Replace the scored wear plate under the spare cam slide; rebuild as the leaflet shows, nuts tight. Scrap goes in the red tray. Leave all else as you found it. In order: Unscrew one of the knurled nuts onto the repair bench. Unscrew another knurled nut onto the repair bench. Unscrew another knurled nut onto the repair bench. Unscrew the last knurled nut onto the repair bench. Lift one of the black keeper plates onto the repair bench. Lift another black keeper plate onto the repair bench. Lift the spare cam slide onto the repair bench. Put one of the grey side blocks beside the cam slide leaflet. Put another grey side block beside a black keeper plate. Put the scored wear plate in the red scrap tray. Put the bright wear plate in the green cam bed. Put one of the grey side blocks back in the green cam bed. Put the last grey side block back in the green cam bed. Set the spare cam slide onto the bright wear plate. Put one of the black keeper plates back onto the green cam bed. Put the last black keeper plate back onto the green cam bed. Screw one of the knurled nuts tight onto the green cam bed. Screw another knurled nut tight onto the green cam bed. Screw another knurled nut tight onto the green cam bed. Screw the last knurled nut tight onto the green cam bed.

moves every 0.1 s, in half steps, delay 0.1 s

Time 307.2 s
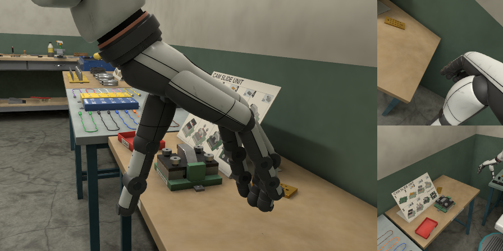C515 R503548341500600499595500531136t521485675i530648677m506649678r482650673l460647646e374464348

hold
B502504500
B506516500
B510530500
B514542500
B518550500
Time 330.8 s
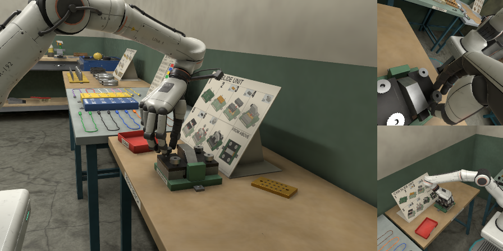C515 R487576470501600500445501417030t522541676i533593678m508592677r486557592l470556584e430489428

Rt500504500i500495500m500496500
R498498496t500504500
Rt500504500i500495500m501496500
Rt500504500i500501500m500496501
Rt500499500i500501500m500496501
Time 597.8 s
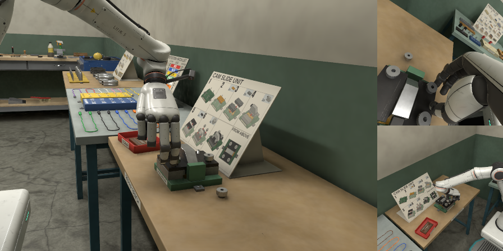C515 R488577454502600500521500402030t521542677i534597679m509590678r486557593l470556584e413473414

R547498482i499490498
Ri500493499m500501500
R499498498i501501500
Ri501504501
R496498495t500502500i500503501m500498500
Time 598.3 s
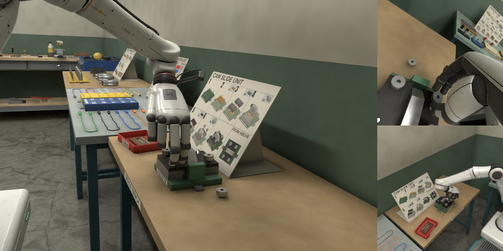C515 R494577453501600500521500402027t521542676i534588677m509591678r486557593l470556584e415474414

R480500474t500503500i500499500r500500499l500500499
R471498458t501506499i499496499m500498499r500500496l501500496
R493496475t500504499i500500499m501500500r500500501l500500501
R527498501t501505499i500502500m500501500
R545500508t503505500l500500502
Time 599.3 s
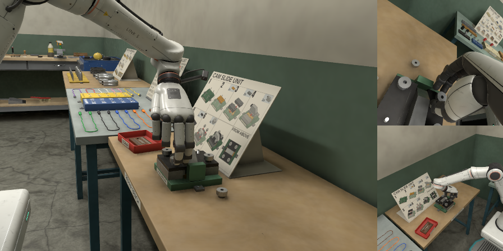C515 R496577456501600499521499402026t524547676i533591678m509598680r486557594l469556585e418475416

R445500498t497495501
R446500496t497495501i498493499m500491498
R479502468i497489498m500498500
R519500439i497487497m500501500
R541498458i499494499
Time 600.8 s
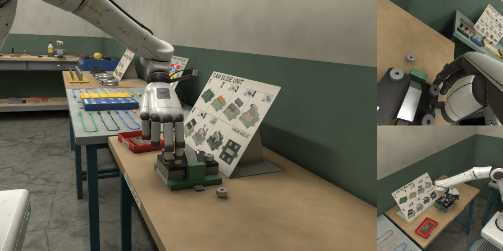C515 R487577455502600500521500402029t522544677i535599680m509589678r486557594l469556585e412472414

R517500440i498487497m500501500
R541498458
R544498496i500500499
R546498510i500502501
R543498509t509503500i500503501
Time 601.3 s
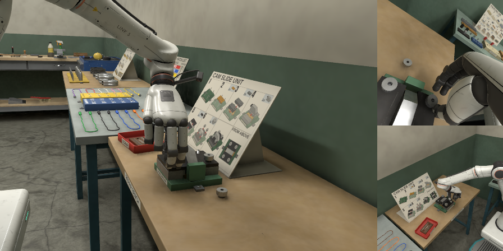C515 R493577449500600501521501402029t511538676i533588677m509590678r486557594l469556585e414472411

R521498528t512510500
R491500550t511514499
R465500539t506509499
R452502510t499500500i501498500
R443502499t496497500m500490498
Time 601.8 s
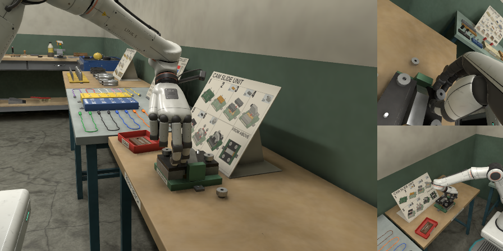C515 R493577456501600500521500402028t525546676i535596679m509595679r486557594l469556585e415474416

R446502496i499493498m500492497
R477502468m500498499
R517498440i497487497m500501500
R541498458m500502501
R544498496i500500501
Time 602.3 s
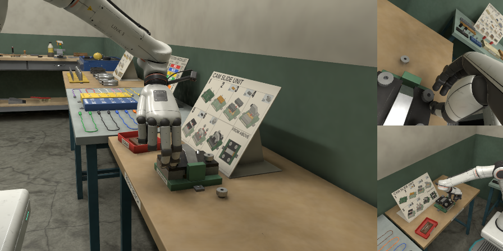C515 R491577448501600501521501402025t518541677i533587677m509589678r486557594l469556585e412471410

R544498511i501503501
R543498509t510503500
R524500529t512509499
R491500550t511514498
R467500539
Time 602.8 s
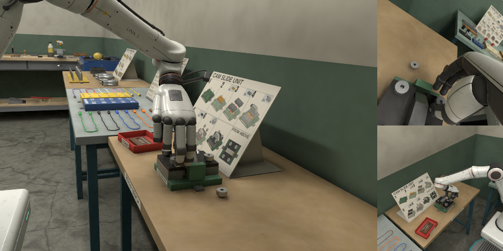C515 R496577455501600500520500402028t523544676i534592678m509593679r486557594l469556584e418475416

R452504510t499500500i500497499
R444502501i500499500m499491498
R445500498t496497501i498494499m500492498
R475502467m500498499
R515500441i497487497m500501500
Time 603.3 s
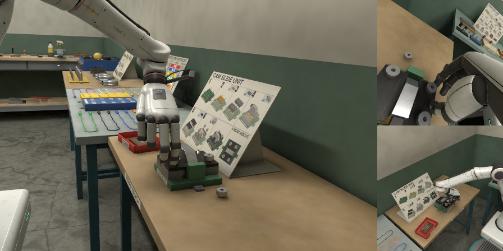C515 R487578453502600500521500402026t521543677i534592679m509588677r486557594l469556584e412472412

R539498459
R544498496i501500500
R546498510t503502500i501502501
R543496507
R515496515t516506500
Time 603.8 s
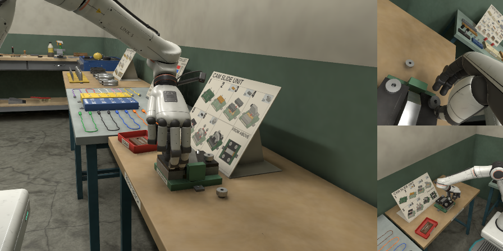C515 R495578449499600501522501402030t505537676i534589678m509589678r486557594l469556584e415473412

R489496525t520510500
R484498518t520512499
R489500505t510509498
hold
hold
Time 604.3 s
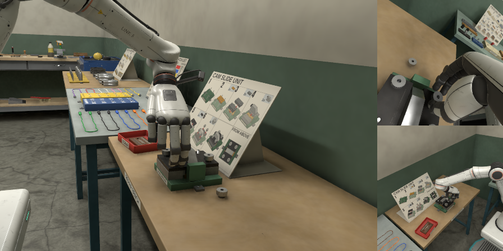C515 R494578453501600501521501402024t528545676i534589678m509590678r486557594l469556584e415474414

Rt497501500i500497500m500497500
Rt494499500i500495500m500495500
Rt494498500i500494500m500495500
Rt495499500i500494500m500495500
Rt498501500i500499500m500499500
Rt500509498i499496498m500496498r500500498l501500499
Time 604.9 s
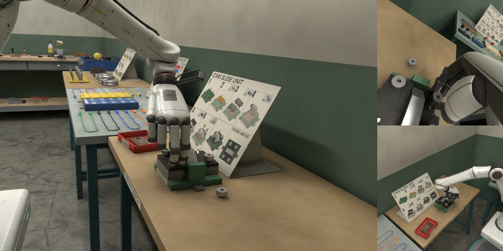C515 R494577453501600501521500402020t522542677i534584679m509585679r486557594l469556584e415474414

Rt501518495i498492497m500493496r500500496l501500496
Rt502523493i498489496m499489495r500500496
R497498499500506500500i498489496r500500496l501501496
R497498499500534500500t502522493i497488496m499489495r500500496l501501496
R499498498500564500500r500501496
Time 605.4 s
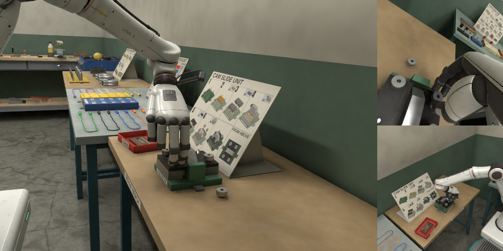C515 R494578453501600500516500401016t522546676i534583678m508584677r486557589l470556580e416474415

R499498498501578502500i497488496r500501496l500501497
R497498499503576501500t507522493m500488495r500501496l500501497
R496498500503548501500
Rt511521494m500486494r500501496l500501497
R494498501501504502500
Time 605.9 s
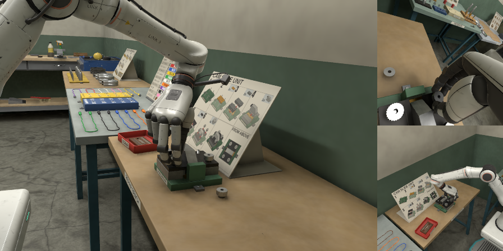C515 R494578453501600500462501408017t516546676i534582678m509586678r486558582l470558574e427482420

Rt512522494r499502498l500501498
hold
Rt509517495i498491497m499489496
R496496500502500499500t503506499i499497499m499496499r500499500
Rt499500500i500501500m500501500r501499500
R497496499t500499500m500501500
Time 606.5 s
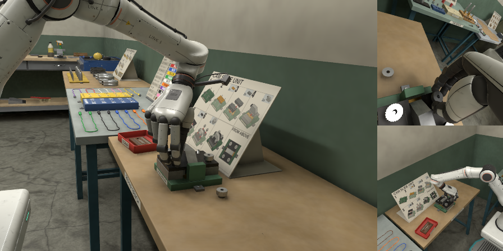C515 R494578453501600500461501408018t517545676i535583678m510586678r486560580l469559572e427482420

R499494498t500498500i500501500m500502500l500500501
R499480498t500498499i500501499m500502499
R499464498t501495499i499506499m500506499r500499502l500499502
R499454498t503493500i500512499m500508499l501498505
R501454497500498500500t503495501i499509500m500506500r499499508l500499505
